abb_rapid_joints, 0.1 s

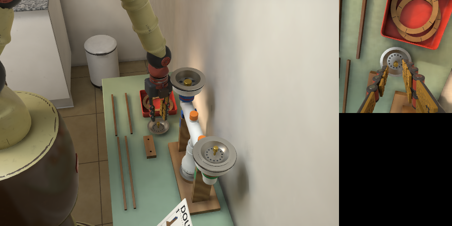R joints -26 29 44 86 0 21 100, 501 227 76, -1 0 -100, 96 27 -1, 32. Torso joints 419. Camera 351 -675 1011, 15 69 -71, 98 -19 2
MoveAbsJ [-25.6,29.4,44.1,86.1,0.1,20.7,100.0], vmax, fine, tool0;
g_MoveTo 31.7;
Set_torso [419.3];

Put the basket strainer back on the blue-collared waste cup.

MoveAbsJ [-25.6,30.6,44.3,85.3,0.1,20.0,100.0], vmax, fine, tool0;
